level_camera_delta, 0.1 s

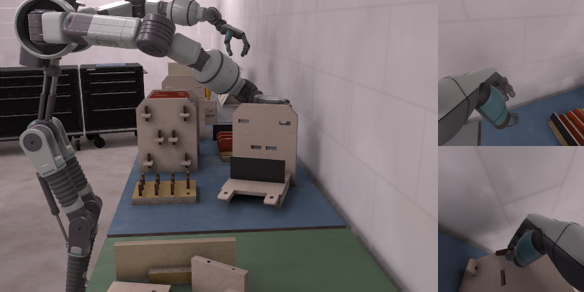R 230 377 1599, 9 67 -73, 86 -43 -29, 0, tips 22 47 153, 24 71 154, 9 56 79. L 91 150 2376, 3 88 -47, -100 1 -5, 42, tips 21 -27 153, 34 -89 154, 9 -89 154. Base. Camera 565, 0 26 96, 100 1 0

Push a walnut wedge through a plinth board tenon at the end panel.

R501550483500500500500t503514495i502485495m500500500 L500500499500500500501t500500500i500500500m500500501 B500500500
